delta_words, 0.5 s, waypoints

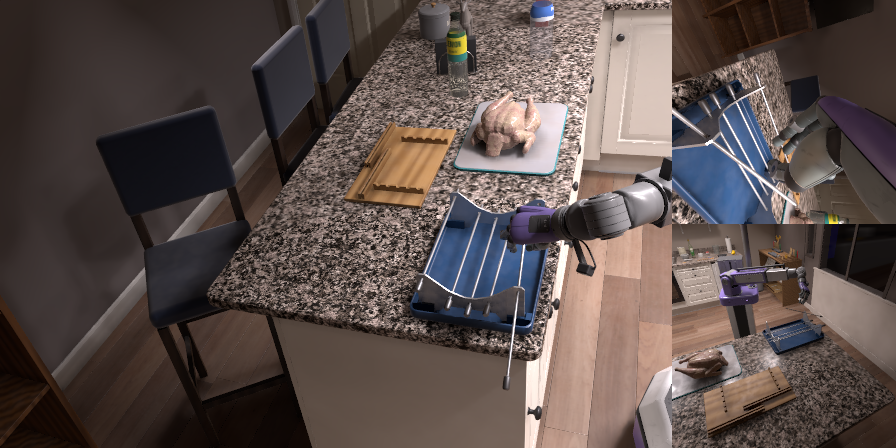R 241 875 1025, 0 81 58, -96 -15 22, 15, tips 15 32 122, 24 63 123, 6 62 123, -9 31 78, -18 32 70. Base. Camera 1072, -9 59 80, 99 16 0

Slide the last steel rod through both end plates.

R right 0 open 47t500460500i492541496m500476467r500500499l500500500 B500500500
